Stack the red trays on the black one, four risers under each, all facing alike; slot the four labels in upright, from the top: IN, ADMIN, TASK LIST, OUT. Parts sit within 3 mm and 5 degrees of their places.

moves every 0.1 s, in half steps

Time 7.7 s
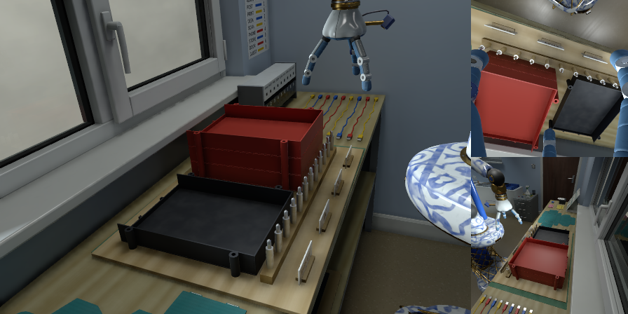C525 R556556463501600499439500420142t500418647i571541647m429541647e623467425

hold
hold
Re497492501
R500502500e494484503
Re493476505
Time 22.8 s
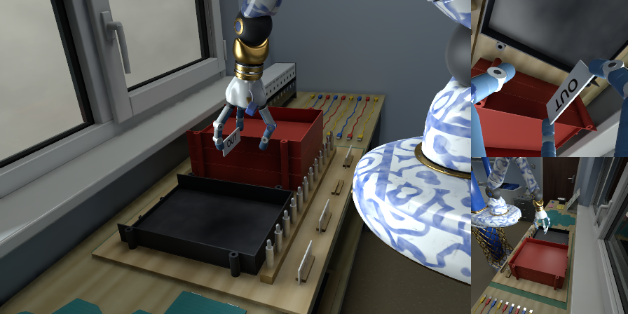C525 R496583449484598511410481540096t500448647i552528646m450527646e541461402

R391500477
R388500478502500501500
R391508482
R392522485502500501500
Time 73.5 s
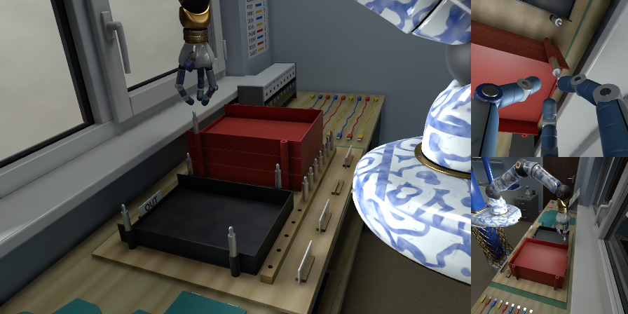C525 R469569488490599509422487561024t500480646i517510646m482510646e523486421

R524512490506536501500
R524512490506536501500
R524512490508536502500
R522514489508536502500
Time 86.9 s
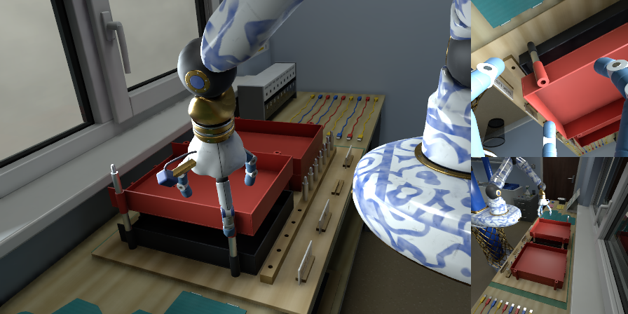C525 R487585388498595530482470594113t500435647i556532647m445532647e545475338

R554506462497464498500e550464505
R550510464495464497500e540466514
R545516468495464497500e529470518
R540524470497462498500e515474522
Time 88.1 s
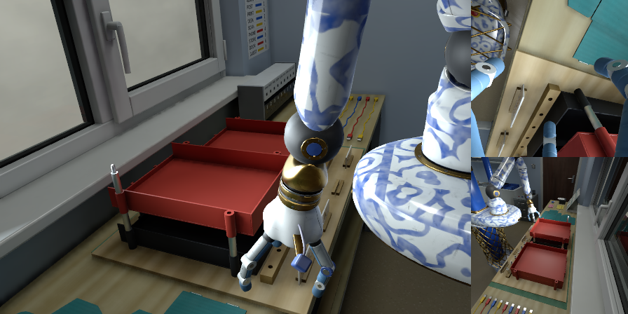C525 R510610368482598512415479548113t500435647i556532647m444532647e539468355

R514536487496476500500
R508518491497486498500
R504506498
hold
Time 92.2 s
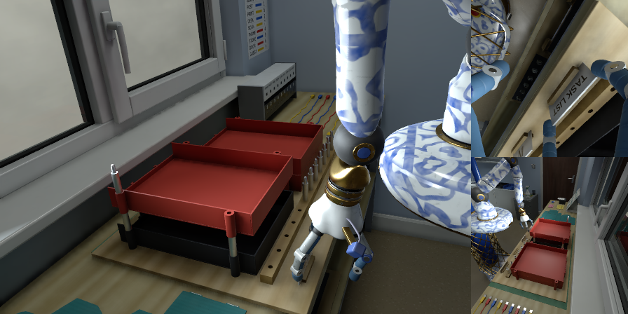C525 R531621386482598508411481541104t500441647i552531647m447530647e545478379

hold
Rt500504500m500501500
R501500503t500503500i497497500m503498500
R502500505t500506500i493495500m507495500
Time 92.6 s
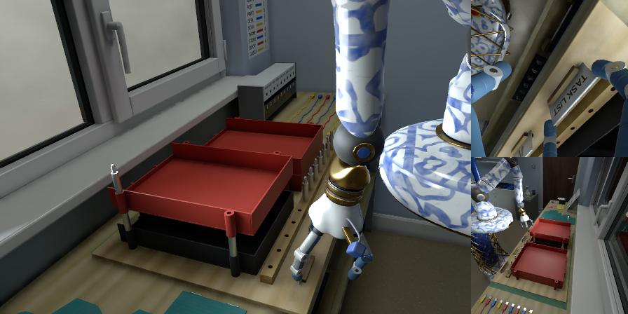C525 R531621387482598508411481541103t500443647i552531647m448531647e545478380

hold
Ri493497500
R497500501
hold
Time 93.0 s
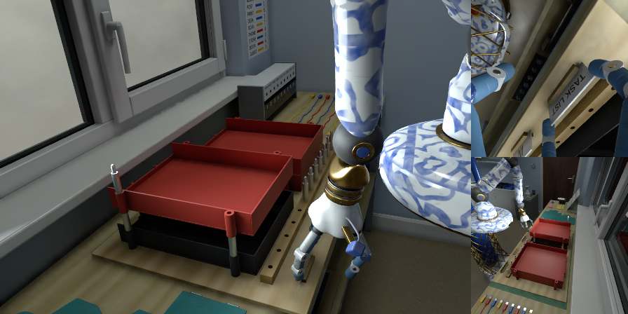C525 R530621387482598508411481541097t500447647i551528646m449528646e544478380

Ri494498501
hold
hold
hold
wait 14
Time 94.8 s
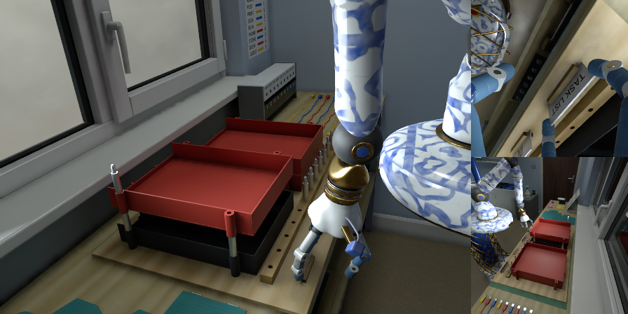C525 R530621387482598508411480541097t500447647i551527647m449528646e544478380

hold
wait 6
R499476502
R494448506
R484426516
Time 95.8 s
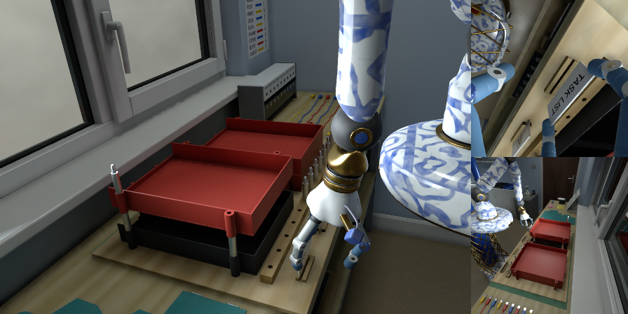C525 R529614388482598508411481541097t500447647i551527647m449528646e548473381

R474410526
R468402532503500499500
R466402536
R459404539
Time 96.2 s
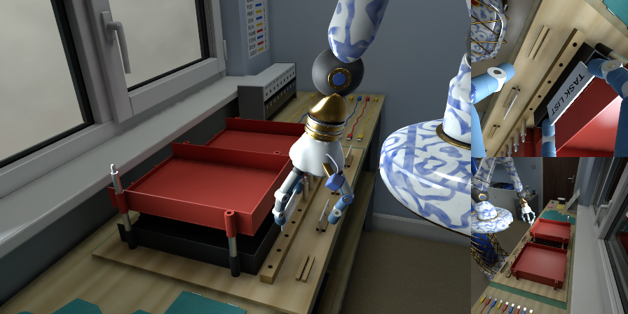C525 R522593395482598508411481540097t500447647i551527647m449528646e566459383

R450410543503502499500
R436428551504502498500i494499500
R424450558504500498500
R412474563
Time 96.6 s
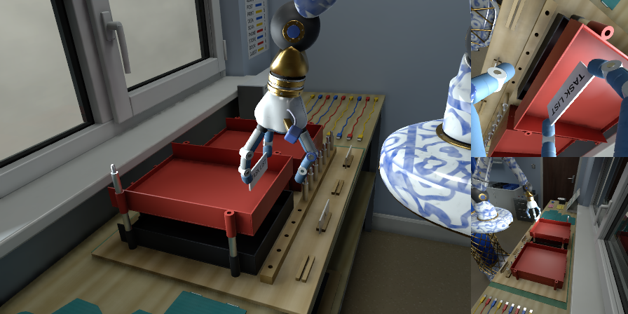C525 R508580406484598509410482540097t500447647i551527647m449528646e571455388

R409492563503500499500
R407504562
R406510561503500502500
R406510561503500502500
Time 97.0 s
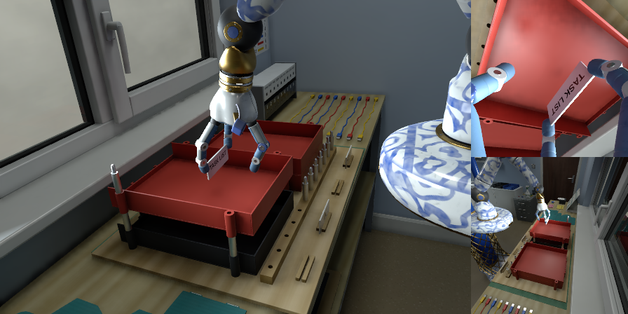C525 R488581420485598511410482540097t500447647i551527647m449528646e556463392

R408510561
R407510558502500501500
R407510560
R407512560502500501500
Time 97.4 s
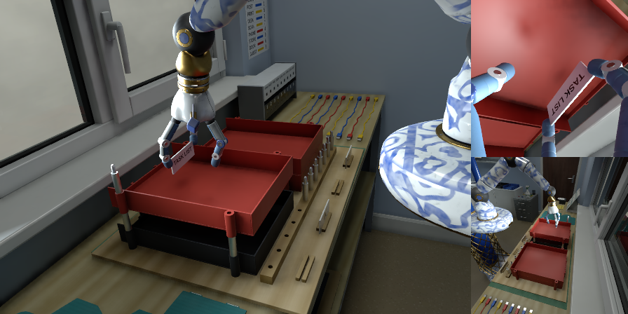C525 R467583433486598512410482541097t500447647i551527647m449528646e542475398

R408512561
R411510555503500502500e445580536
R419512550e452584537
R434522539e461578536
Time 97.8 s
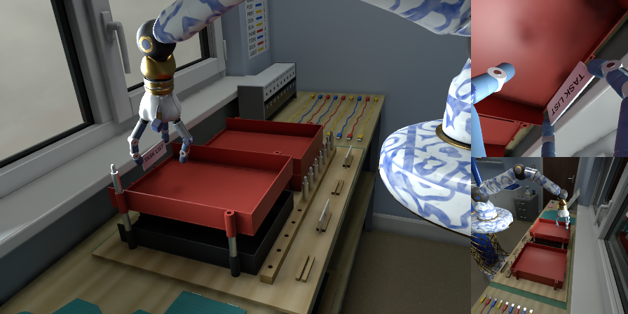C525 R449586445487598513410482541097t500447647i551527647m449528646e530493407

R452530528
R466534515
R477534508
R488522505
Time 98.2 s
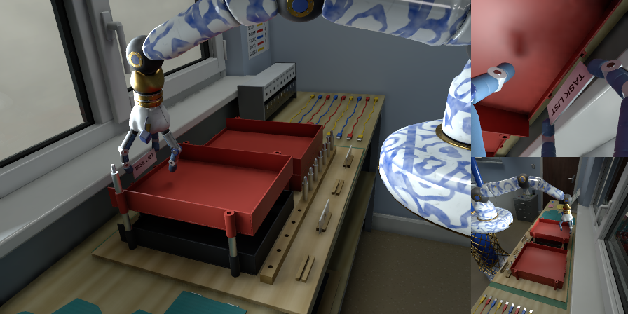C525 R443593448486598513410482541097t500447647i551527647m449528646e525506412

hold
hold
hold
hold
hold
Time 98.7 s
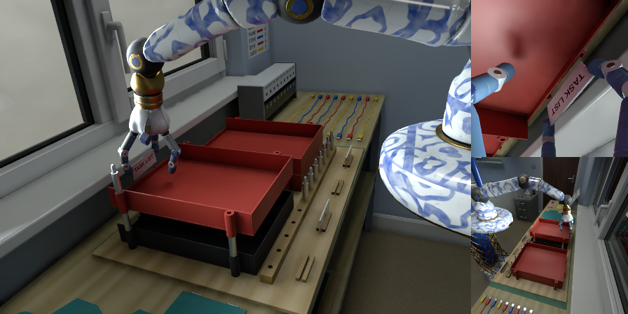C525 R443593448485598513411481541097t500447647i551527647m449528646e525507413

R501498498499500497500
hold
R500502500499500497500
R500504500
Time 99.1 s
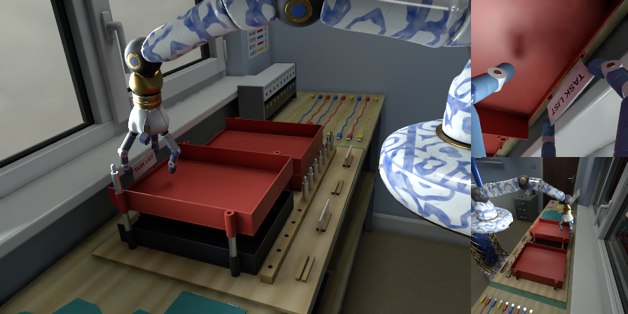C525 R443593448487598512410483541097t500447647i551527647m449528646e524508413

R500506500
R503506499
R504504498
R505500496
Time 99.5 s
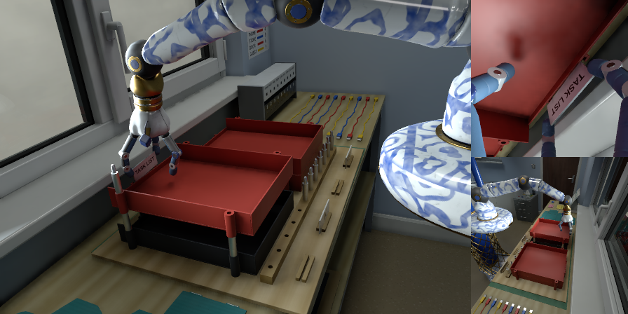C525 R443594448487598512410483541097t500447647i551527647m449528646e524508413

R501500494
R498500492
R497500494
R497500494497500501500
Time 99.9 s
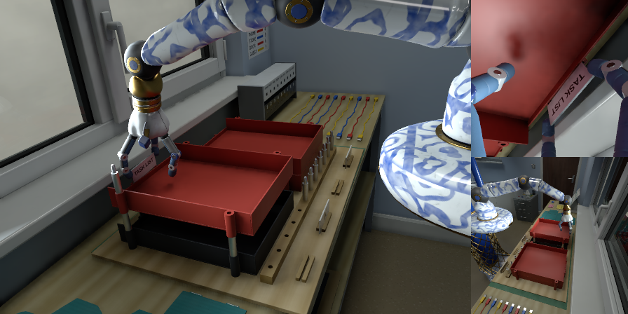C525 R443594446487598512410483541097t500447647i551527647m449528646e524508412

R499502497496500502500
R502502501494500503500
R501504503491500504500
R500504504494500503500
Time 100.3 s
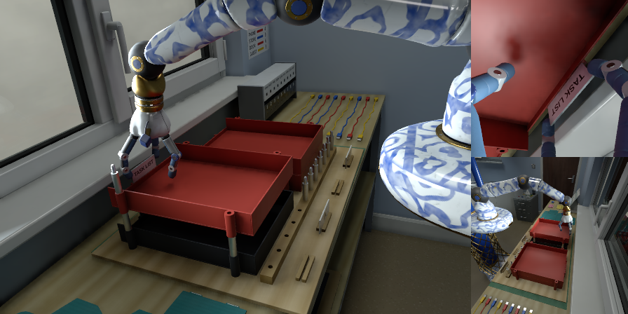C525 R443595446485599507411483542096t500447647i551527647m449528646e524507414

R500506504496498502500
R499506502
R500508500
R500508500
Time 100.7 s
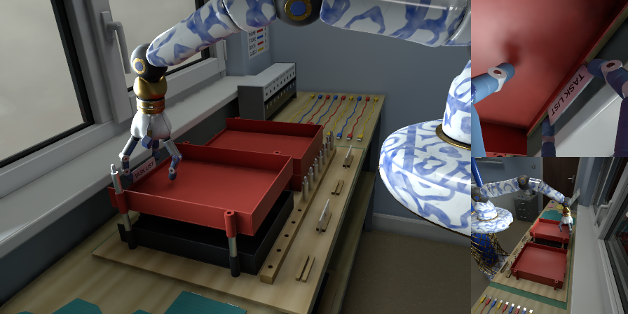C525 R443597446484599506410483541096t500447647i551527647m449528646e524508415

hold
hold
hold
Rt500499500i495500500m506499501
R500500500t500495500i499502500m502501501
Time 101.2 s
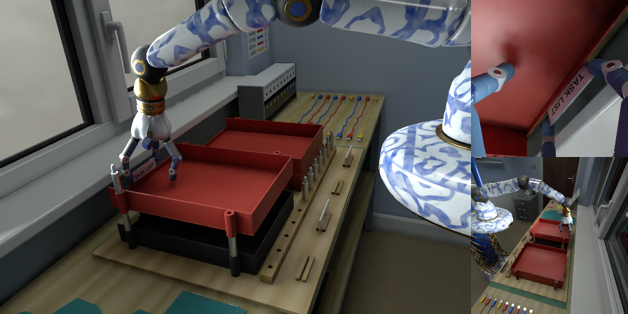C525 R443597446484599506410483541097t500447647i551527647m448528647e524508415

Rt500491500i503504500m498504500
Rt500490500i504505500m496504500
Ri504504500m496504500
Rm497502500
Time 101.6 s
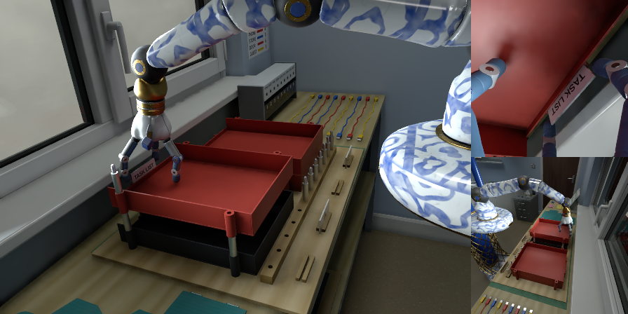C525 R443597446484599506410483541111t500437647i555532647m445532647e524508415

Rm499501500
hold
R505486498t500509500i496497500m504498500
R515464494t500513500i491495500m509495500
R527438488i490494500m510494500
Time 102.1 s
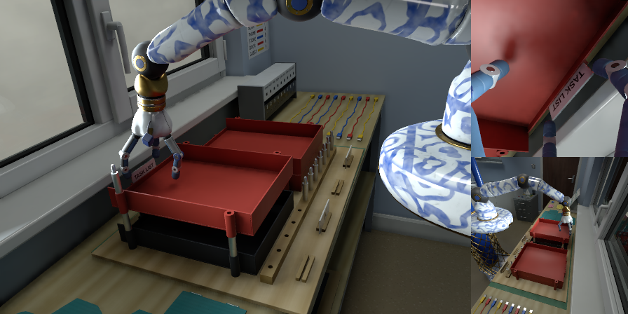C525 R444594446484598506410483541102t500443647i552530647m448530647e525504414

R537416484i490494500m510494500
R545402482499496497500t500503500i490494500m510494500
R550398480499494497500t500502500i490494500m510494500
R564408481499494497500t500505500i490494500m510494500
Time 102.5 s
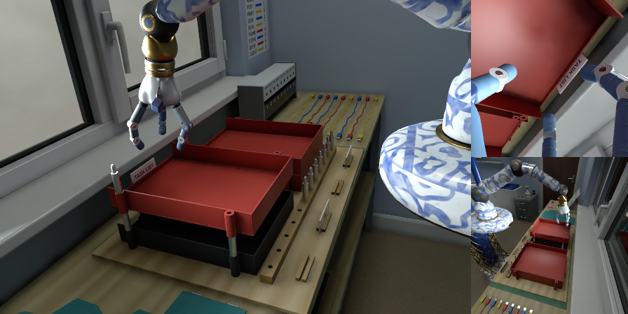C525 R451577443484598506410483539082t500449647i542524647m458524647e534485409

R582424484499494497500t500508500i490494500m510494500
R599450492499494497500t500512500i489494500m511494500e571418480
R610478500499494497500t500512500i489494500m511494500
R614496502498494495500t500512500i489494500m511494500
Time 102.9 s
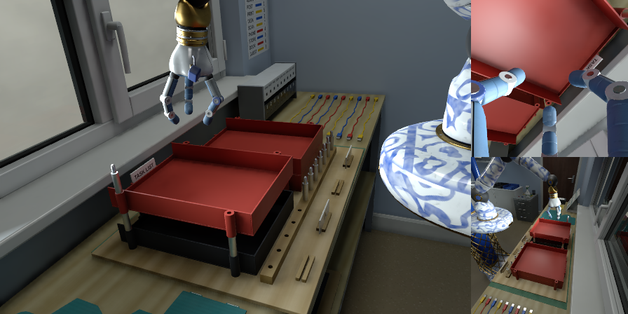C525 R470563440483598505408483535057t500460647i530517647m470517647e550466406

R617502504498494495500t500513500i489494500m511493500
R618506502499494497500t500513500i495497500m505497500
R618506502499494497500t500512500i495497500m505497500
R617506504499494497500t500503499i494496498m506496498
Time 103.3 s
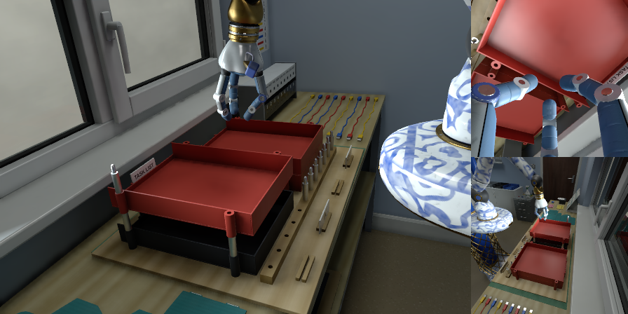C525 R495564440484599504406484530031t500475647i519511647m480511647e567455407

R617506504500494496500t500502500i498499500m502499500
R618508502500494496500t500502500m501500500
R615510503499494497500i501501500
R604528506499492497500
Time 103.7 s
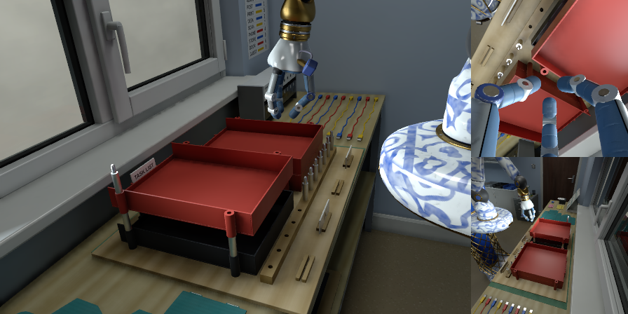C525 R523566441484599503405484525023t500480647i517510647m484510647e585448410

R587556508500492496500
R555584508500492496500
R517602510499492497500
R493608512499494497500
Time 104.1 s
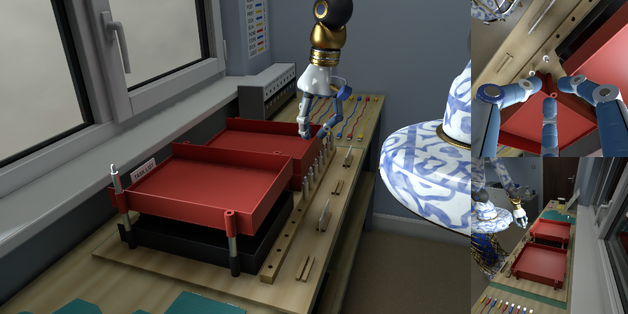C525 R535582442486599502403486519023t500481647i517510646m484510647e577451414

R484608512499494497500
R484592507
R489570503
R495542502
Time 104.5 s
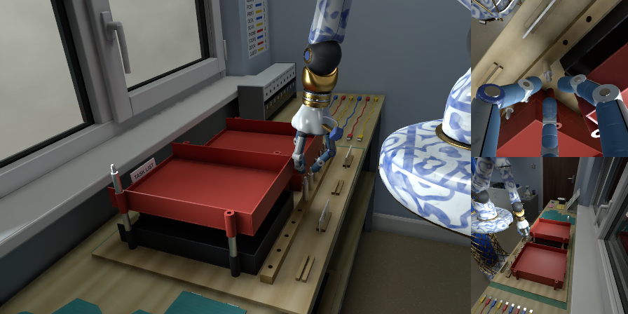C525 R533602444488599501402488517023t500481647i517510646m484510647e561462430

R497516501
hold
hold
hold
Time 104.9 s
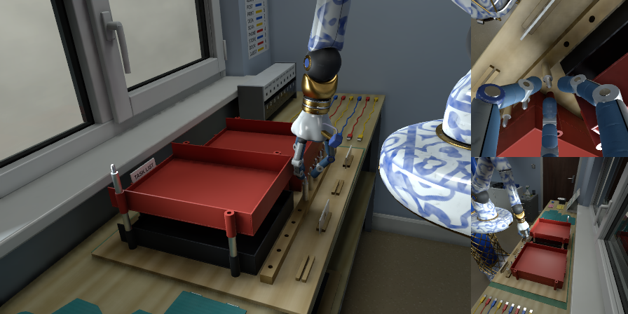C525 R532604444487599501402487517023t500481647i517510646m484510647e560464433

R500500500500498500500
R500510500
R497530501502500501500
R497544501
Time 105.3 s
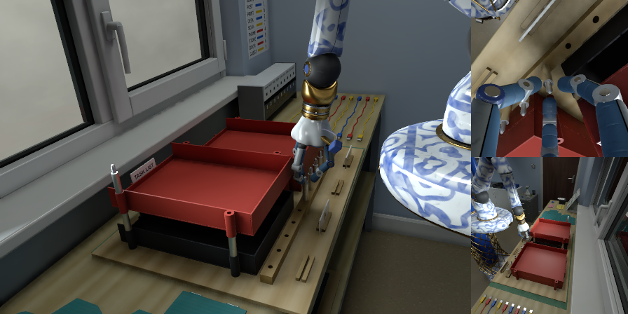C525 R532608444487599502402487516023t500481647i517510646m484510647e559466436

R498546499
R501532498
R500514500
hold
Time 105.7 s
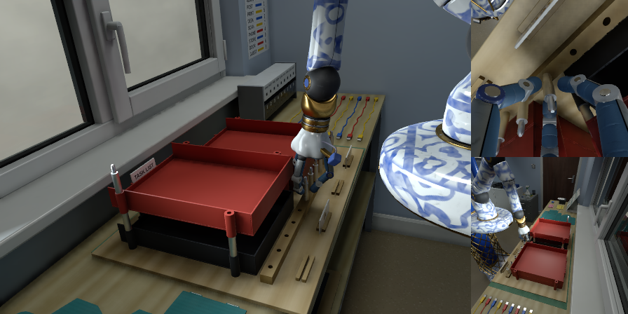C525 R532614444487599502402487516023t500481647i517510646m484510647e556472444

hold
Rt500505500i496498500m505497500
hold
Rt500505500i496498500
Rt500505500i496497500m505497500
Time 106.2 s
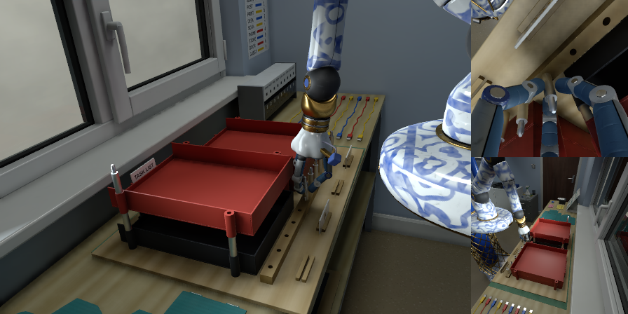C525 R532614444487599502402487516014t500485647i513508646m488507647e557472444

Rt500505500i496497500m505497500
Rt500500499i498499500m501499499
Rt500506497i493496496m508495495
Rt500512493i486492491m515491490
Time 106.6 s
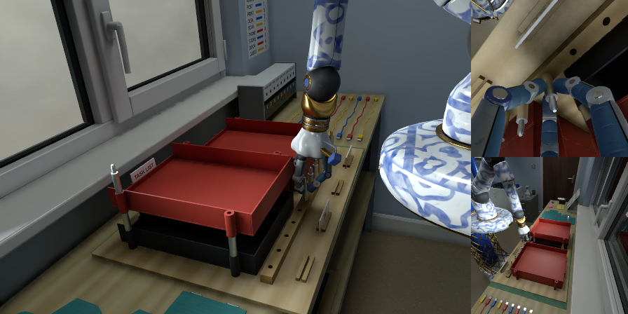C525 R532614444487599502402487516011t500487647i512507647m489506647e557472444

Rt500516492i482489488m520489487
hold
R500486500
R500464500m518489488
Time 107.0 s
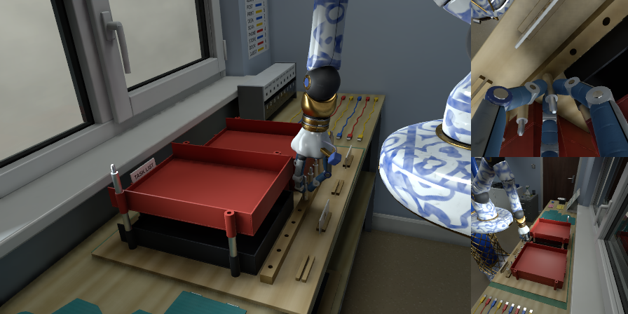C525 R532613444487599502402487516008t500488646i511507646m490506646e557471443

R500438500
R497414501
R492400502498504499500
R489392503498506499500e544446385
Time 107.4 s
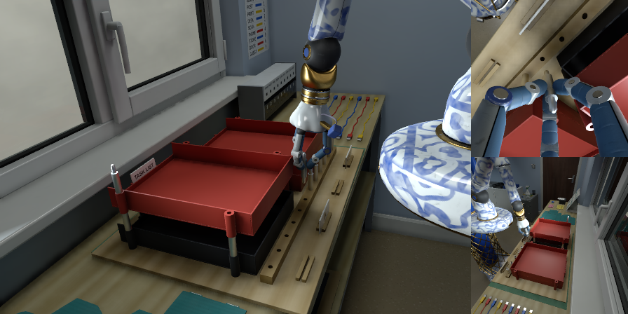C525 R531596444486599501402486517008t500488646i511507646m490506646e564459424

R479394509498508499500e549460413
R464400514499510497500
R444422526502510497500
R420450535501510498500
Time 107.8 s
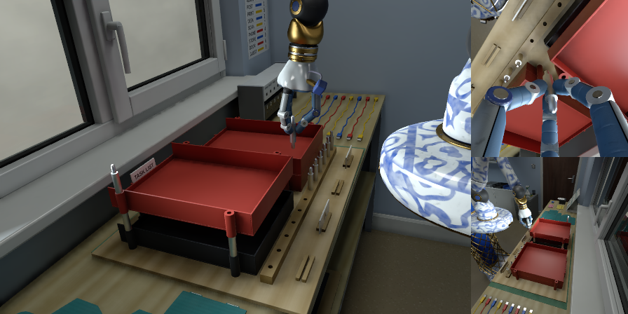C525 R526577446487599501403487523008t500488646i511507646m490506646e572452410

R406474541501510498500
R399490544501510498500
R397498543500508500500
R400502542500508500500
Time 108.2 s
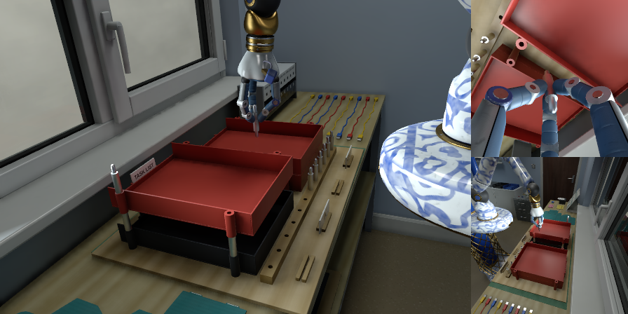C525 R502572456489599502405489530008t500488646i511507646m490506646e557461412

R400502542502508501500
R397500543502508501500
R398500541501508503500e434570523
R397502543501508503500
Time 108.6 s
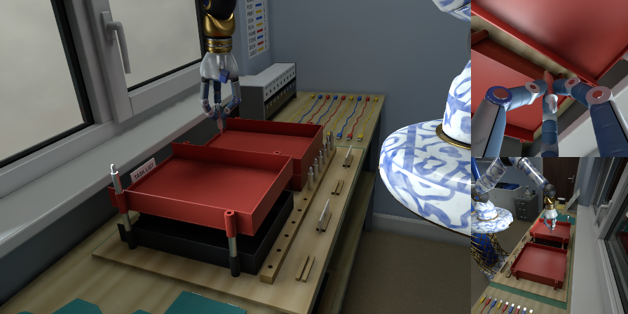C525 R484572464491600503407490536008t500488646i511507646m490506646e543474416

R398504541501508503500
R404506540501506503500
R427516532501504503500
R457532519499504502500
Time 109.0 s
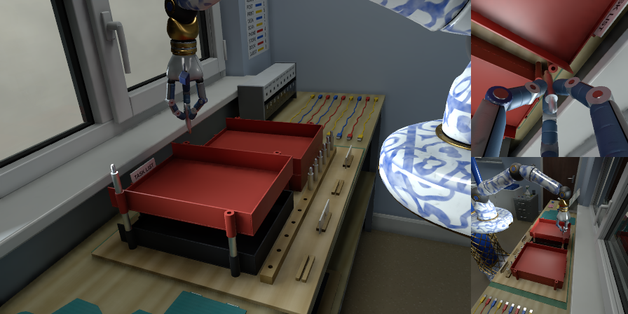C525 R463573473491600503409490540008t500488646i511507646m490506646e532493425

R482532508
R494516503501500503500
hold
hold
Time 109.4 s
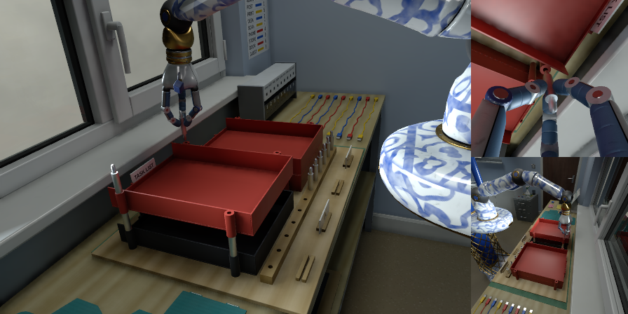C525 R459578475490599503410490541008t500488646i511507646m490506646e530498427

hold
R502502501
R503506502501500503500
R503508502
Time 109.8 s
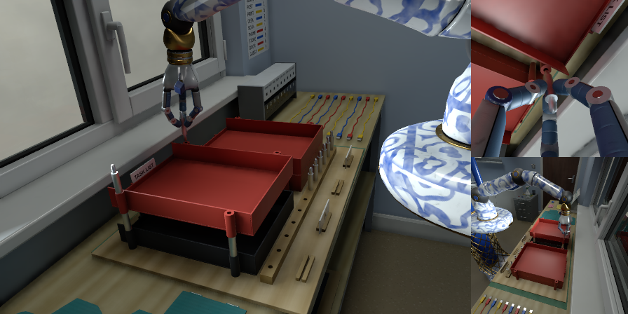C525 R459579475489599503410489541008t500488646i511507646m490506646e531497427

R503508502
R502508501
R500510500
R500510500
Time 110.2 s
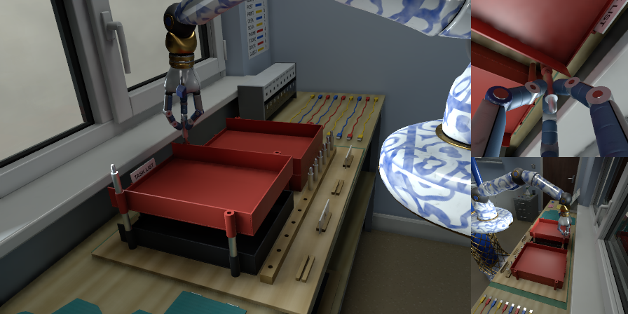C525 R460581475489599503410488541008t500488646i511507646m490506646e530497427

R500508500
R502508501
R500510500
R500510500
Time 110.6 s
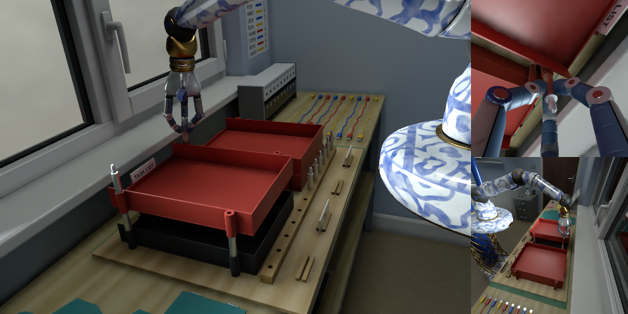C525 R460583475489599503410489541008t500488646i511507646m490506646e530498427

R500508500
R500506500
hold
hold
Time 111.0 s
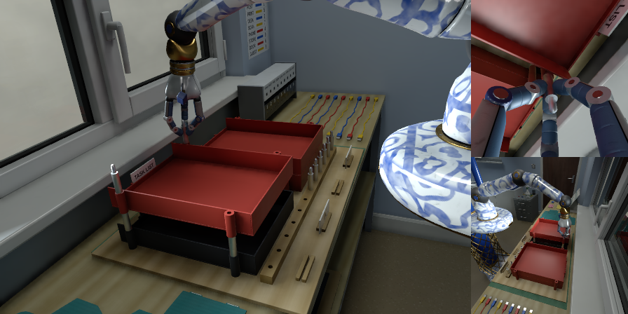C525 R459585475489599503410488541008t500488646i511507646m490506646e530499427

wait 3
Rt500511495i487492492m514492492
Rt500504498i495497497m505497497
Rt500499500i501500500m499500500
Rt500499500i501501500m499501500
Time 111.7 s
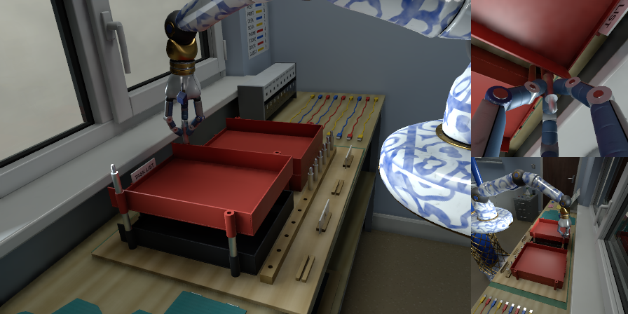C525 R460585475489599503410488541011t500487647i512507646m489507647e530499427

Rt500498500i501501500m499501500
Rt500498500i502501500m498501500
Rt500497500i503501500m497501500
hold
Rt500498500i501500500m497501500
Rm498501500
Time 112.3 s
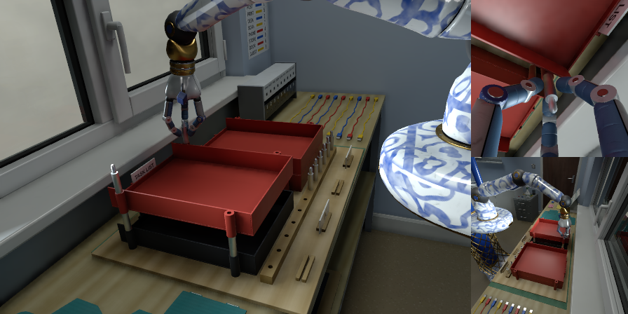C525 R459585475489599503410489541018t500483647i515509646m486508647e530499427

R502496501t500498500i501501500m498502500
R502474501t500498500
R503448499t500498500
R511424497m499500500
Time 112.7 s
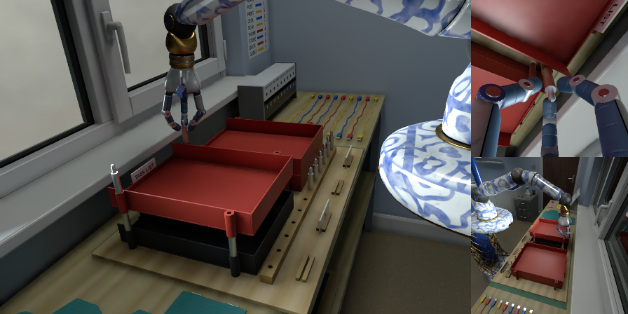C525 R460581475489599503410488541021t500481647i516509646m484510647e531496427

R529418493499500502500i501500500
R564450488501500503500e539416460
R594488480502500504500
R609508474
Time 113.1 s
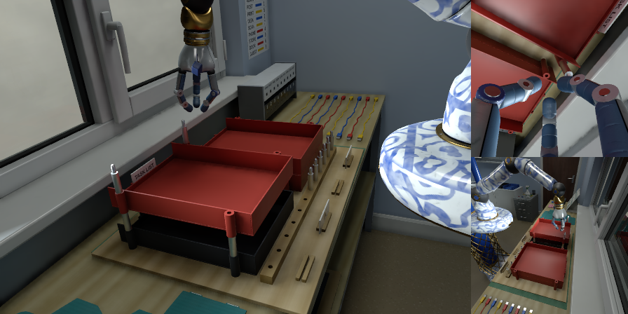C525 R469569473487599504410486541023t500481647i517509646m483509647e539479420

R613514474502500501500
R613516474501500503500
R612516473501500503500
R611522475502500501500
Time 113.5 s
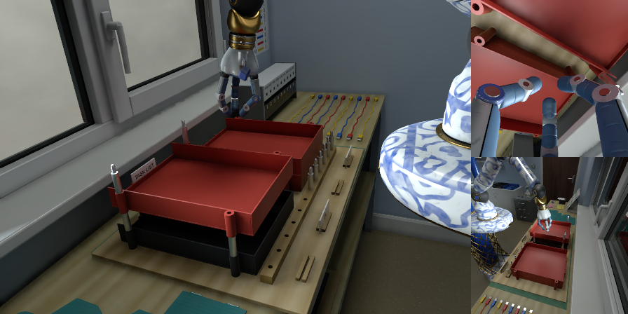C525 R496572467483598506410482541023t500481647i517509646m483509647e554463416

R608530476502500501500
R602542475502500501500
R595554474502500501500e533484512
R587568476501500503500e520496530
